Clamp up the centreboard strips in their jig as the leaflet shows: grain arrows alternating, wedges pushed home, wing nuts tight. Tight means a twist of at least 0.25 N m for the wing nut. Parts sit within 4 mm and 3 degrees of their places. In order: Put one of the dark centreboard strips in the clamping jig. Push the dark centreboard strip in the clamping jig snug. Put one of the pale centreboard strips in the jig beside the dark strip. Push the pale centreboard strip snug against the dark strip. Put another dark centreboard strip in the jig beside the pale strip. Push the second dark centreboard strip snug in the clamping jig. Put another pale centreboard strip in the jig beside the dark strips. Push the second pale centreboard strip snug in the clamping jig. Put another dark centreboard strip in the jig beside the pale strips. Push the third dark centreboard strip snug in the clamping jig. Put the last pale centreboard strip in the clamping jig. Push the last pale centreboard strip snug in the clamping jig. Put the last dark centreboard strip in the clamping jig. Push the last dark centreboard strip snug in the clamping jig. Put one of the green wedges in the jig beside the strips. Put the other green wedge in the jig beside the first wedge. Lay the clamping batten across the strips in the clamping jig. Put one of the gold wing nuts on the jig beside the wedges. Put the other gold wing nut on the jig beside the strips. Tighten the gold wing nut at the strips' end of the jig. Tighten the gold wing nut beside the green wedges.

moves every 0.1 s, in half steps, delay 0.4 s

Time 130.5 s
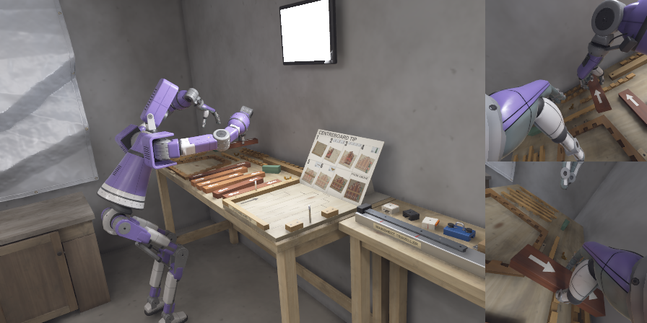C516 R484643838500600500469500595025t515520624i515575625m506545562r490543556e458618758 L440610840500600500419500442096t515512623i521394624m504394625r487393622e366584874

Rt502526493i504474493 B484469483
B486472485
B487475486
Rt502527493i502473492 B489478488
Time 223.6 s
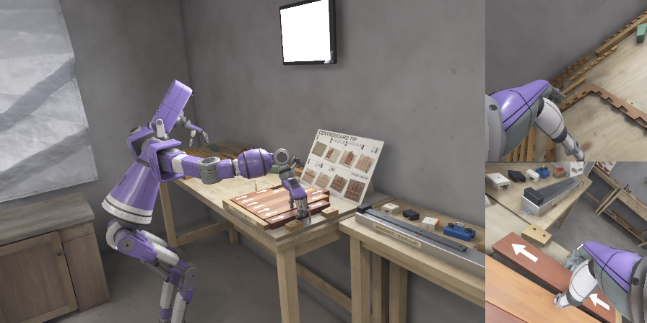C516 R535664610491598519547521414055t515511625i521582626m504582625r487582621e452617624 L416639844500600500412500452096t515512623i521394624m504394625r487393622e323616840

R498500502
Ri500498500m500498500
hold
R498488502t500505500i500500499m500499500
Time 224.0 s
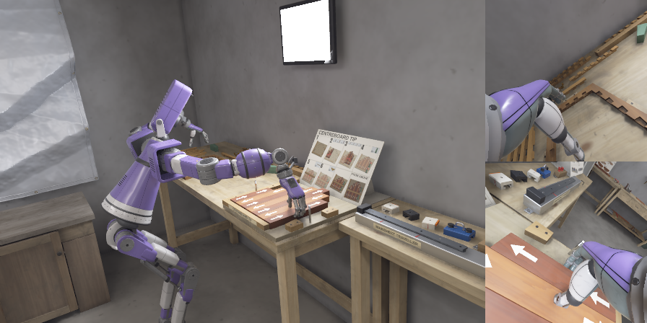C516 R533664612491598519547521414056t515512625i521583626m504583625r488583621e450617623 L416639844500600500412500452096t515512623i521394624m504394625r487393622e323616840

R498464502
R499452518500494500500m500499500
R498454543498484498500t500506499i499495500m500496499r500499500
R499470577497470496500t500507499i499494500m500496499
R496486610497456496500t499500500i500498501m500498500r500498500
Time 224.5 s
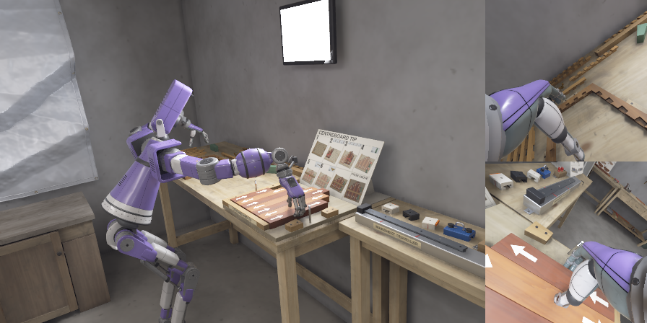C516 R533662612491598519547521414054t515514625i521583625m504584626r488583621e450617623 L416639844500600500412500452096t515512623i521394624m504394625r487393622e323616840

R495498632497448496500t500499500i500499500r500495500
R495500644497444496500t501508499i500494500m500497500
R495500644497444496500t500498500i500498500m500498500r500499500
R495502644497444496500t500502500i500498500r500499500
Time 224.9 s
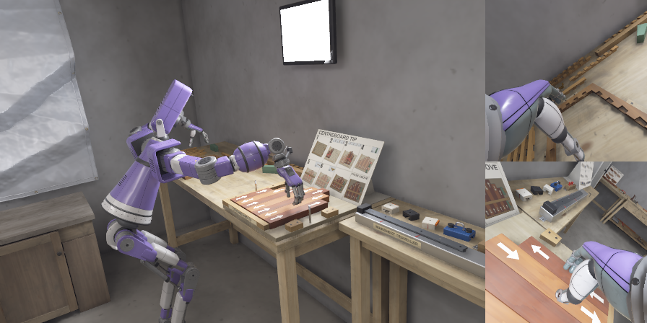C516 R533654623490598516560519422043t515521624i521578625m504579625r488582621e449616622 L416639844500600500412500452096t515512623i521394624m504394625r487393622e323616840

R493502645499444496500t499493501i500501500m500499500e528494524 Le500500500
R494500642499444496500
R494498642497444496500
R493502645497444496500
